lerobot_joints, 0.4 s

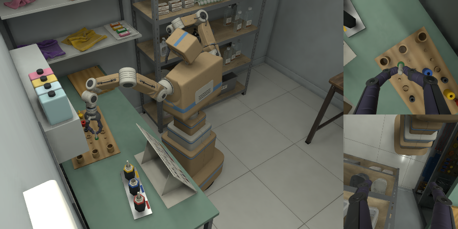R joints 144 18 -97 108 -84 48 90, 314 -146 238, 0 0 -100, 0 100 0, 126, tips 0 -74 146, 0 74 147. L joints 7 140 -43 90 -58 41 -58, 164 694 172, -11 15 -98, 78 63 1, 6, tips 0 11 145, 0 -11 146. Torso joints 348. Base. Camera -976 1237 1400, 50 -53 -68, -73 -68 -1
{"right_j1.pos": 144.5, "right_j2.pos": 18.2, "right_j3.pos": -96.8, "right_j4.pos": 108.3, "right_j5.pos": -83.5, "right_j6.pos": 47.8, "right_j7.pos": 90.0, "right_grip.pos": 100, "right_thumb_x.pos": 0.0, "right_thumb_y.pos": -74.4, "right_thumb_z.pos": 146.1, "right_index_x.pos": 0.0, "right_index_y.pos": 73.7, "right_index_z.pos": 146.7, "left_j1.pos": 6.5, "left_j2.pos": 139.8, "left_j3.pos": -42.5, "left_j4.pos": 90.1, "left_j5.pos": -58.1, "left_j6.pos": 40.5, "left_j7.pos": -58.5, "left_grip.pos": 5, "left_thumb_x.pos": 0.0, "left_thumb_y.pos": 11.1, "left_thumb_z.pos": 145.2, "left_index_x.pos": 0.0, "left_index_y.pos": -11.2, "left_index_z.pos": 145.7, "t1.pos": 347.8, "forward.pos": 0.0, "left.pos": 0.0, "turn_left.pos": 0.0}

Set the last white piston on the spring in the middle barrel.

{"right_j1.pos": 144.4, "right_j2.pos": 18.2, "right_j3.pos": -96.8, "right_j4.pos": 108.3, "right_j5.pos": -83.5, "right_j6.pos": 47.7, "right_j7.pos": 90.0, "right_grip.pos": 100, "right_thumb_x.pos": 0.0, "right_thumb_y.pos": -74.4, "right_thumb_z.pos": 146.1, "right_index_x.pos": 0.0, "right_index_y.pos": 73.6, "right_index_z.pos": 146.8, "left_j1.pos": 17.7, "left_j2.pos": 143.8, "left_j3.pos": -58.8, "left_j4.pos": 89.4, "left_j5.pos": -60.9, "left_j6.pos": 42.5, "left_j7.pos": -63.7, "left_grip.pos": 0, "left_thumb_x.pos": 0.0, "left_thumb_y.pos": -4.0, "left_thumb_z.pos": 138.0, "left_index_x.pos": 0.0, "left_index_y.pos": 9.8, "left_index_z.pos": 135.7, "t1.pos": 347.8, "forward.pos": 0.1, "left.pos": 0.0, "turn_left.pos": 0.0}
